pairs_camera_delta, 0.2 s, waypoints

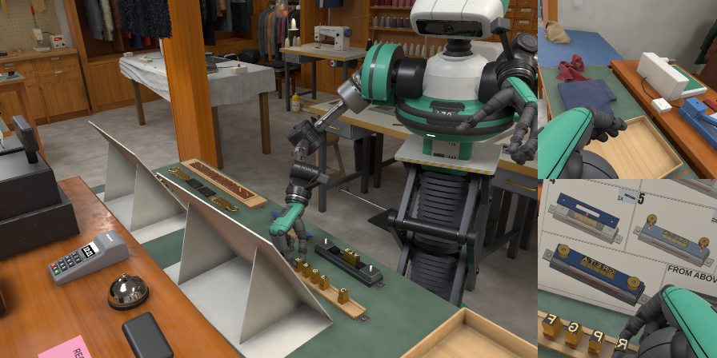R 69 196 1053, 29 96 3, -82 27 -51, 3, tips 15 34 125, 15 60 126, 6 43 74, -10 40 66, -21 40 59. L 385 -72 764, -69 72 3, -38 -40 83, 96, tips 15 12 123, 21 -106 124, 4 -106 125, -13 -107 122, -28 -104 102. Camera 1499, -5 -91 -42

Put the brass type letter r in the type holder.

R: position x=+0 y=+0 z=+0 grip=-3 thumb thumb_x=+1 thumb_y=+10 thumb_z=-3 index index_x=+1 index_y=-9 index_z=-3 middle middle_x=+0 middle_y=+0 middle_z=-3 ring ring_x=+0 ring_y=+0 ring_z=-3 little little_x=+0 little_y=+0 little_z=-2 | L: position x=+0 y=+0 z=+0
